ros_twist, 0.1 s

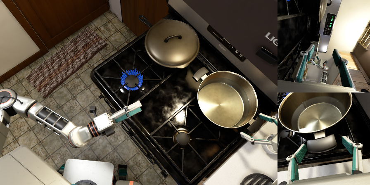R 433 -778 1030, 49 51 -71, 72 -70 0, 114. L 447 -267 1098, 54 -84 0, 0 0 100, 63. Camera 189 -296 2029, 33 3 -94, 9 -100 0

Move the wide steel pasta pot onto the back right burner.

right_twist: {linear: {x: 0.000, y: 0.000, z: 0.000}, angular: {x: 0.00, y: 0.00, z: 0.00}}
right_gripper: {position: 0.115}
left_twist: {linear: {x: 0.000, y: 0.000, z: 0.000}, angular: {x: 0.00, y: 0.00, z: 0.00}}
left_gripper: {position: 0.063}
